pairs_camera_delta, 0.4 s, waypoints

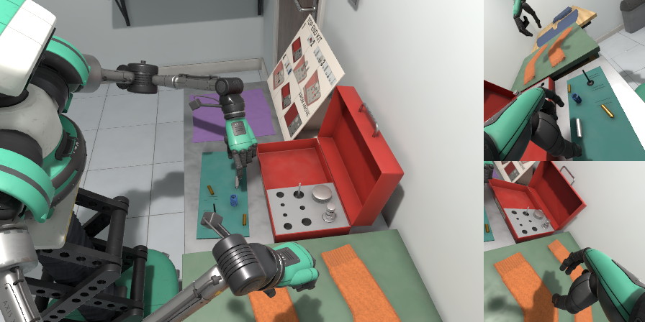R 78 222 687, 4 71 70, 81 -44 40, 45, tips 15 17 125, 24 77 126, 7 77 126, -10 41 66, -22 39 60. L -18 14 1060, -1 75 66, -30 -63 72, 54, tips 15 3 124, 16 -89 123, 6 -44 74, -10 -40 66, -21 -39 59. Base. Camera 836, -3 -71 -70

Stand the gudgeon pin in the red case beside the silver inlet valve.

R: position x=+0 y=+0 z=+0 grip=+1 thumb thumb_x=+0 thumb_y=+0 thumb_z=+0 index index_x=+0 index_y=+1 index_z=+0 middle middle_x=+0 middle_y=+0 middle_z=+0 ring ring_x=+0 ring_y=+0 ring_z=+0 little little_x=+0 little_y=+0 little_z=+0 | L: position x=+1 y=+9 z=+14 rotation rx=-6.2 ry=-22.7 rz=-15.4 grip=-25 thumb thumb_x=+1 thumb_y=-18 thumb_z=-18 index index_x=+1 index_y=+18 index_z=-16 middle middle_x=+0 middle_y=+0 middle_z=-1 ring ring_x=+0 ring_y=+0 ring_z=+0 little little_x=+0 little_y=+0 little_z=+0
